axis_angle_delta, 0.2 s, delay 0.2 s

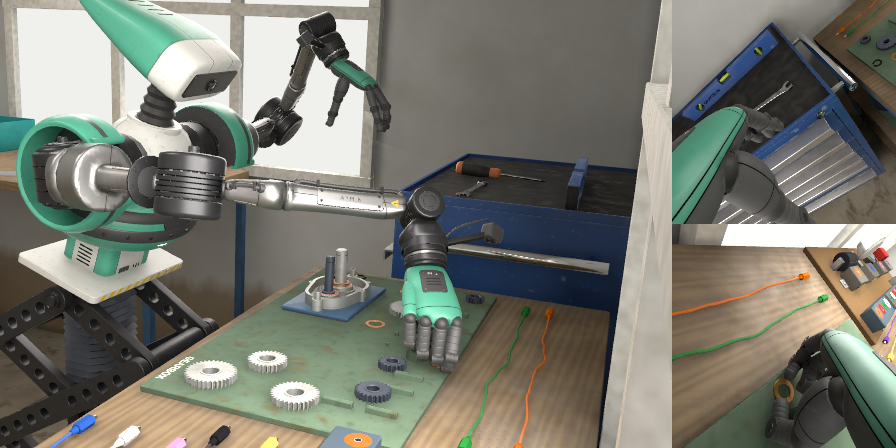R 737 -231 4, 0 0 -100, 48 -88 0, 11, tips 17 27 106, 18 64 107, 6 43 73, -10 41 65, -21 39 59. L 379 330 266, 0 0 -100, -100 0 0, 96, tips 15 12 123, 21 -106 124, 4 -106 125, -13 -107 122, -28 -104 102. Base. Camera 963 -1169 422, -37 90 -23, 92 39 5

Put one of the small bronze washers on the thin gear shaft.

right position: 0.0 0.1 1.1; rotation: 0.54 0.56 0.63 0.4; gripper: 0.0; thumb: 0.0 0.3 -0.1; index: 0.1 -0.4 -0.1; middle: 0.0 0.0 -0.5; ring: 0.0 0.0 -0.4; little: 0.1 0.0 -0.3
left position: 0.0 0.0 0.0
base: 0.0 0.0 0.0
